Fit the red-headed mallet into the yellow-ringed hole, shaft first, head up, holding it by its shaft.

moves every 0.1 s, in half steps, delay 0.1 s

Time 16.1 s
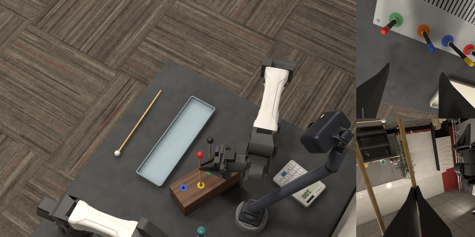C561 R497901439404523517483500402005 L421930385504600499461500408075

hold
hold
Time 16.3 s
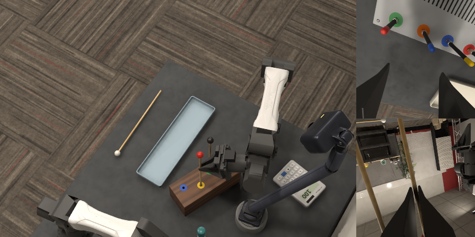C561 R497901439404523517482499402028 L421930385504600499461500408075

R500510503
R504502502502498499500
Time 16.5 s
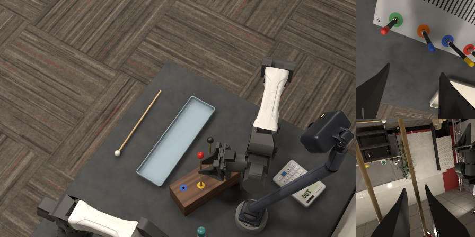C561 R497901439404523517482499402028 L421930385504600499461500408075

R511486501503494500500
R526462497505488503500
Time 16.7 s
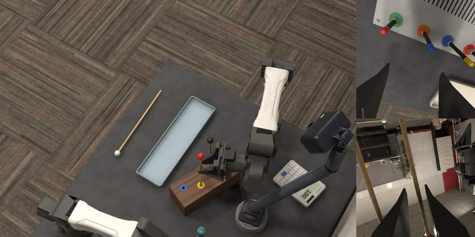C561 R497900439404523516484500401028 L421930385504600499461500408075

R546436490507478505500
R558430485505470503512
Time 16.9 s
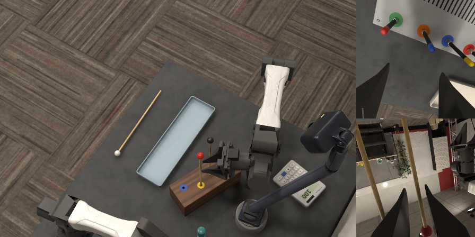C561 R502895438403522509491502400028 L421930385504600499461500408075

R563442482505468503500
R558462483507470502536
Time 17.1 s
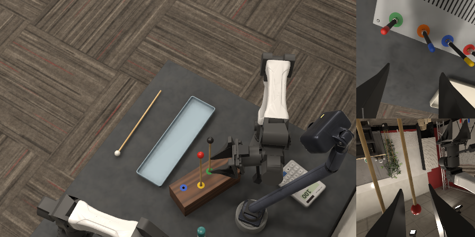C561 R508889436402521498502504400040 L421930385504600499461500408075

R547480484506476501500
R529490491503484500500
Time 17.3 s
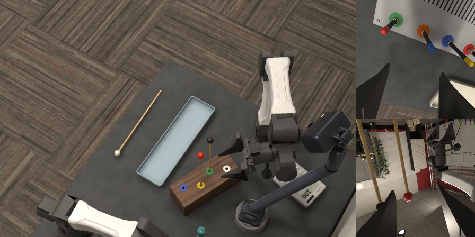C561 R513887434403521490512507401075 L421930385504600499461500408075

R515494496
hold
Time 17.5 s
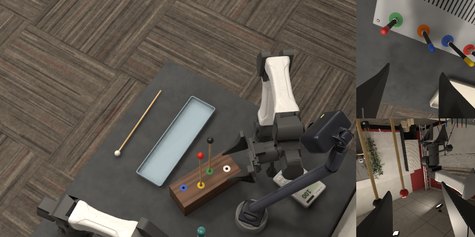C561 R514886433403521487515507401075 L421930385504600499461500408075

hold
hold
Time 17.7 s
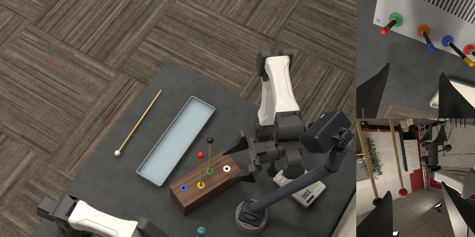C561 R515886433403521487515507401075 L421930385504600499461500408075

hold
hold
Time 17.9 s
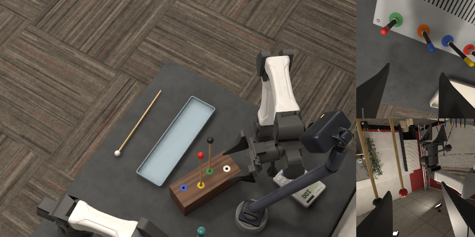C561 R515886433403521487515507401075 L421930385504600499461500408075

hold
hold
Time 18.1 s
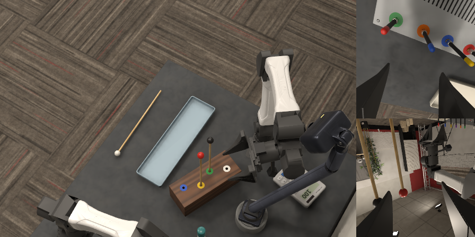C561 R515886433403521487515507401075 L421930385504600499461500408075

hold
hold
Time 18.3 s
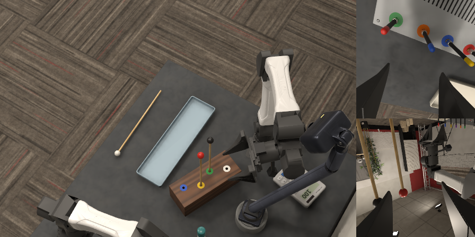C561 R515886433403521487515507401075 L421930385504600499461500408075

done
